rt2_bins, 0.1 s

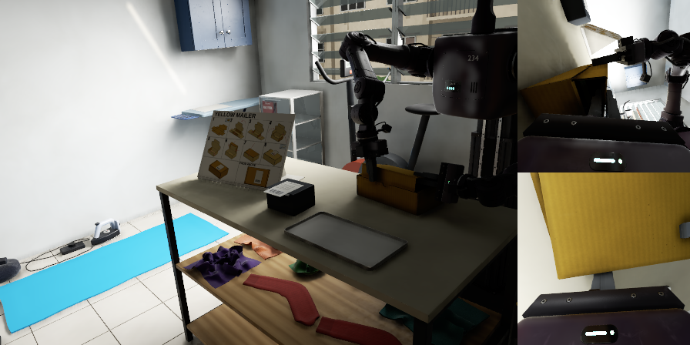R 512 -22 884, -2 17 -98, -12 98 18, 0. L 444 97 901, 16 -99 -4, -30 -8 95, 7. Base. Camera 1369 873 1337, -42 -85 -32, -88 47 -9

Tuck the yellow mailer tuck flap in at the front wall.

0 128 128 128 128 128 128 255 128 128 128 128 129 128 204 128 128 128
